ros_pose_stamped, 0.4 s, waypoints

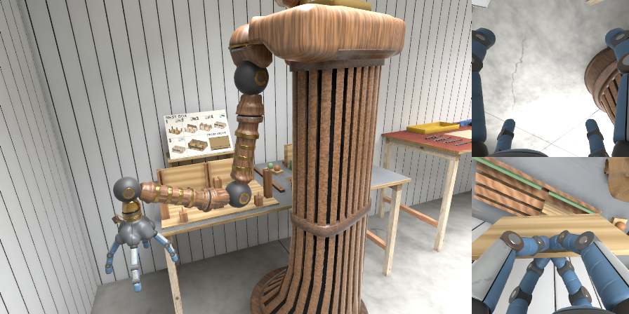R 455 -711 380, 0 -1 -100, 67 74 -1, 8, tips 0 -13 177, 11 -3 176, -3 14 177, -14 3 176. L 160 719 80, 0 0 -100, 89 -45 0, 195, tips 0 110 179, 110 0 179, 0 -110 179, -110 0 179. Base. Camera -666 903 683, 76 -58 -30, -62 -78 -7
right_pose: {position: {x: 0.4550, y: -0.7110, z: 0.3797}, orientation: {x: -0.360, y: -0.933, z: 0.004, w: 0.001}}
right_gripper: {position: 0.0075}
right_thumb: {thumb_x: 0.0000, thumb_y: -0.0130, thumb_z: 0.1769}
right_index: {index_x: 0.0113, index_y: -0.0025, index_z: 0.1756}
right_middle: {middle_x: -0.0029, middle_y: 0.0141, middle_z: 0.1768}
right_ring: {ring_x: -0.0141, ring_y: 0.0034, ring_z: 0.1762}
left_pose: {position: {x: 0.1603, y: 0.7191, z: 0.0799}, orientation: {x: -0.852, y: -0.523, z: -0.001, w: 0.002}}
left_gripper: {position: 0.1954}
left_thumb: {thumb_x: 0.0000, thumb_y: 0.1097, thumb_z: 0.1789}
left_index: {index_x: 0.1098, index_y: 0.0000, index_z: 0.1788}
left_middle: {middle_x: 0.0000, middle_y: -0.1098, middle_z: 0.1788}
left_ring: {ring_x: -0.1098, ring_y: 0.0000, ring_z: 0.1788}
base: {forward: 0.0000, left: 0.0000, turn_left: 0.000}

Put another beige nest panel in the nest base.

right_pose: {position: {x: 0.4724, y: -0.5612, z: 0.3798}, orientation: {x: -0.206, y: -0.979, z: 0.002, w: 0.003}}
right_gripper: {position: 0.0000}
right_thumb: {thumb_x: -0.0030, thumb_y: 0.0160, thumb_z: 0.1549}
right_index: {index_x: -0.0177, index_y: 0.0184, index_z: 0.1525}
right_middle: {middle_x: 0.0121, middle_y: -0.0259, middle_z: 0.1418}
right_ring: {ring_x: 0.0219, ring_y: -0.0196, ring_z: 0.1462}
left_pose: {position: {x: 0.1602, y: 0.7192, z: 0.0796}, orientation: {x: -0.852, y: -0.523, z: 0.000, w: 0.001}}
